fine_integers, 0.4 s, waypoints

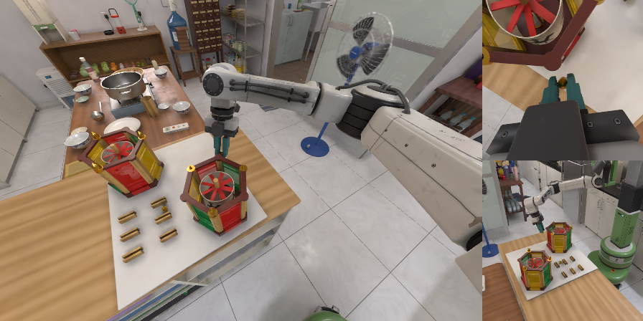R 859 37 992, -23 23 -95, 70 72 1, 17. Base. Camera 508 158 1402, 54 -31 -78, -49 -87 0
85916,3683,99220,-10638,-26306,-1815,1664,0,0,0

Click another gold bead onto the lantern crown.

82628,3034,108376,-10619,-26265,-1801,0,7,0,-1
